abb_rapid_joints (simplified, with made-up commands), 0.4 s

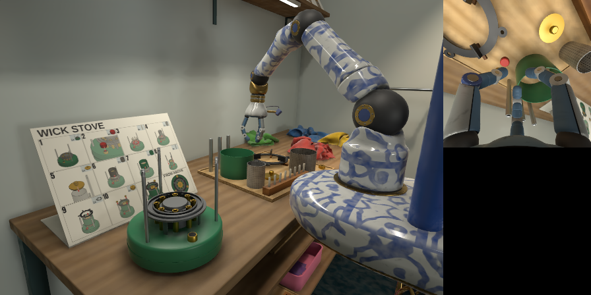R joints 24 43 -7 79 11 61 -129, 542 -241 144, 0 9 -100, -7 99 9, 35, tips 0 -27 146, 22 13 146, -22 13 146. Torso joints 574. Base. Camera -51 717 394, 60 -76 -25, -78 -63 1
MoveAbsJ [23.9,43.2,-7.5,79.0,10.9,61.1,-129.2], v10, fine, tool0;
g_MoveTo 35.1;
Set_thumb [0.0,-26.6,146.4];
Set_index [21.6,12.6,146.2];
Set_middle [-21.6,12.6,146.2];
Set_torso [573.7];
Set_base [0.0,0.0,0.0];

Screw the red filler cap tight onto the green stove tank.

MoveAbsJ [25.0,53.9,-5.9,70.1,11.5,59.3,-129.4], v200, fine, tool0;
g_MoveTo 39.8;
Set_thumb [0.0,-27.6,146.7];
Set_index [23.9,13.7,146.9];
Set_middle [-23.9,13.8,146.9];
Set_base [0.1,0.0,0.0];
